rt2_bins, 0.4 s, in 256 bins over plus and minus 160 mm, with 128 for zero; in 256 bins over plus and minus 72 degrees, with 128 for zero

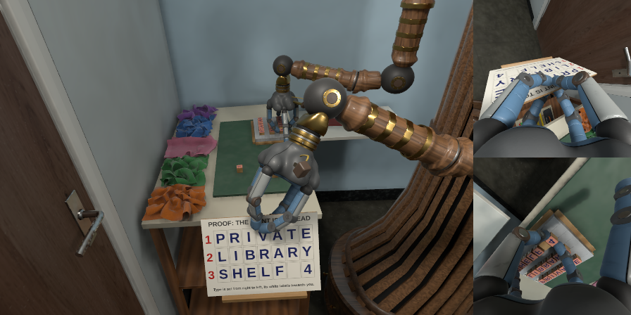R 489 -350 839, 1 0 -100, 100 6 1, 19, tips 0 -20 179, 137 0 165, 0 19 179, -136 0 165. L 587 402 1028, 48 43 -76, 58 49 65, 4, tips 0 12 175, 11 0 175, 0 -12 176, -11 -1 176. Base. Camera 575 835 1484, 9 -83 -55, -100 -6 -8

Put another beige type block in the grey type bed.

0 128 128 128 128 128 128 232 128 127 129 128 128 128 128 131 129 128 128 128 128 128 128 128 128 128 255 128 128 128 128 128 128 128 128 128 128 128 128 128 128 128
